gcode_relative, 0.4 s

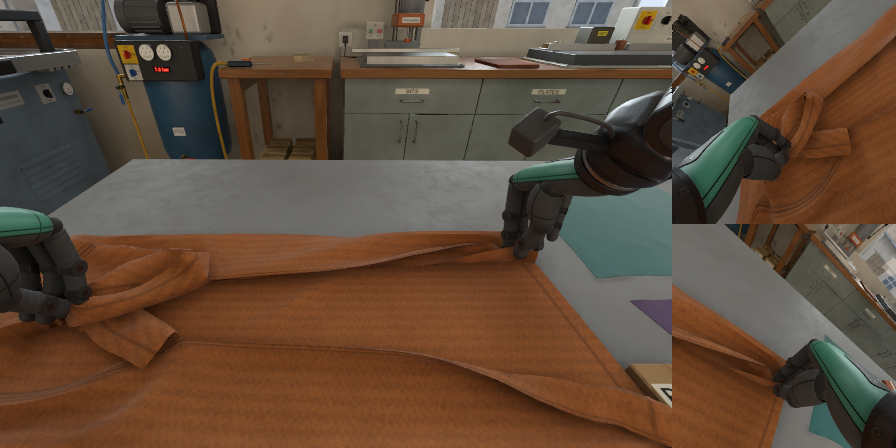R 604 -235 829, -1 0 -100, 100 0 -1, 0, tips 15 37 125, 23 50 126, 3 51 127, -13 47 122, -28 49 109. L 474 253 848, -1 0 -100, -100 0 1, 0, tips 15 -54 119, 23 -60 126, 4 -47 122, -12 -49 122, -28 -51 109. Base. Head 0 8. Camera 289 0 1068, 83 0 -55, 0 -100 0

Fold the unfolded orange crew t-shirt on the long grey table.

T1 G91 G1 X-8.3 Y-0.9 Z-1.5
T2 G91 G1 X-1.6 Y0.0 Z-0.5
